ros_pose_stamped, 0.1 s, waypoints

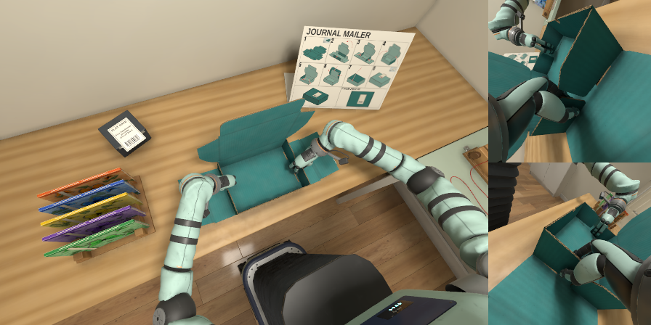R 484 -122 33, -7 0 -100, 3 100 0, 0, tips 14 33 104, 18 43 104, 1 43 105. L 546 142 20, 29 -2 -96, 5 100 0, 0, tips 12 -32 104, 18 -42 105, 3 -42 105. Base. Camera 345 229 774, 30 -22 -93, -41 -91 9
right_pose: {position: {x: 0.4840, y: -0.1225, z: 0.0328}, orientation: {x: -0.016, y: -0.999, z: -0.001, w: 0.036}}
right_gripper: {position: 0.0000}
right_thumb: {thumb_x: 0.0138, thumb_y: 0.0333, thumb_z: 0.1037}
right_index: {index_x: 0.0185, index_y: 0.0427, index_z: 0.1043}
right_middle: {middle_x: 0.0010, middle_y: 0.0432, middle_z: 0.1049}
left_pose: {position: {x: 0.5459, y: 0.1416, z: 0.0204}, orientation: {x: 0.026, y: 0.989, z: -0.005, w: 0.144}}
left_gripper: {position: 0.0000}
left_thumb: {thumb_x: 0.0124, thumb_y: -0.0325, thumb_z: 0.1039}
left_index: {index_x: 0.0179, index_y: -0.0419, index_z: 0.1054}
left_middle: {middle_x: 0.0034, middle_y: -0.0421, middle_z: 0.1048}
base: {forward: 0.0000, left: 0.0000, turn_left: 0.000}

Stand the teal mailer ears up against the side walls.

right_pose: {position: {x: 0.4885, y: -0.1223, z: 0.0208}, orientation: {x: -0.016, y: -0.999, z: -0.001, w: 0.047}}
right_thumb: {thumb_x: 0.0160, thumb_y: 0.0593, thumb_z: 0.0896}
right_index: {index_x: 0.0162, index_y: 0.0271, index_z: 0.0958}
right_middle: {middle_x: 0.0042, middle_y: 0.0342, middle_z: 0.0991}
left_pose: {position: {x: 0.5461, y: 0.1416, z: 0.0167}, orientation: {x: 0.027, y: 0.987, z: -0.005, w: 0.156}}
left_thumb: {thumb_x: 0.0205, thumb_y: -0.0616, thumb_z: 0.0882}
left_index: {index_x: 0.0149, index_y: -0.0211, index_z: 0.0945}
left_middle: {middle_x: 0.0040, middle_y: -0.0352, middle_z: 0.1012}
base: {forward: -0.0001, left: -0.0010, turn_left: 0.000}
